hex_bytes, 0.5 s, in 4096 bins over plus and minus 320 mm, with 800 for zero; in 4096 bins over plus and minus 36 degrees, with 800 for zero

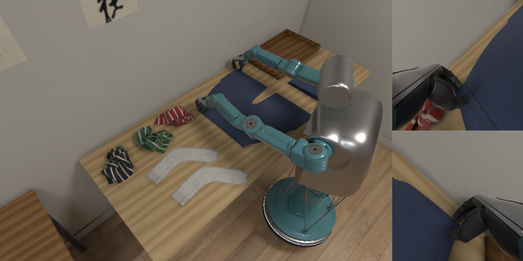R 265 1206 1522, -2 100 3, -66 -4 75, 29, tips 15 25 124, 21 68 125, 4 69 125. L 20 1204 1142, -8 99 10, 66 13 -74, 27, tips 16 -27 124, 21 -68 125, 4 -70 125. Base. Camera 1223, -1 78 63, 100 2 0

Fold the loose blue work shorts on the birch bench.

800800800800800800FFF8098707DF8007AE7EA8007CB7F4800800800800800800F178047CE7F77FF8277FA80081F7FF800800800
